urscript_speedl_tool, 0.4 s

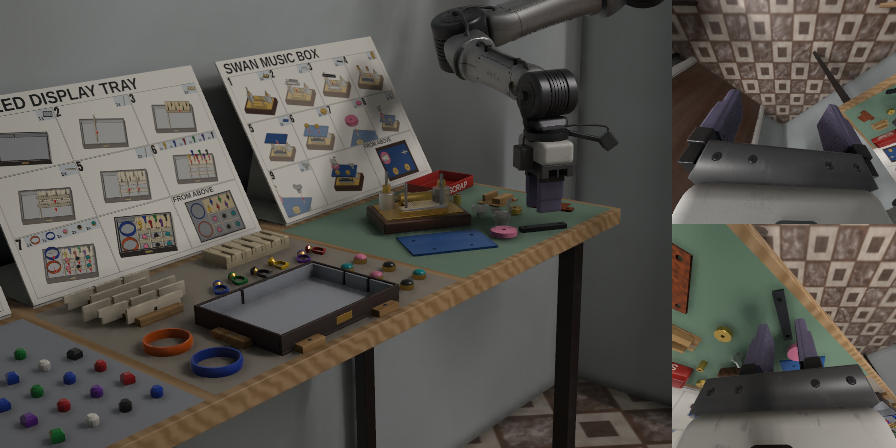R 317 431 1510, 0 100 0, 24 0 -97, 28. L 698 247 1419, 0 100 0, -99 0 14, 94. Base. Camera 479, -1 29 96, 100 3 0

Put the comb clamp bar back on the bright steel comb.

speedl(in_tool([0.001, 0.001, 0.064, 0.00, 0.00, 0.02]), a=5) # right
rq_move(179) # right
speedl(in_tool([0.000, 0.000, 0.000, 0.00, 0.00, 0.00]), a=5) # left
rq_move(0) # left
set_base([0.000, 0.000, 0.000])
